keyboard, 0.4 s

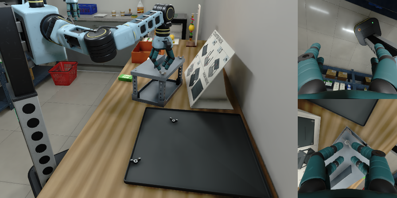R 57 350 930, 0 100 0, -97 0 -26, 17, tips 19 -16 131, 19 17 131, -19 16 131, -19 -16 131. L -467 230 1469, 0 100 0, 14 0 -99, 112, tips 19 66 131, 19 -66 131, -19 -66 131, -19 66 131. Base. Camera 1404, 0 49 87, 100 0 0

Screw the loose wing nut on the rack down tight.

R> a9 s11 q48
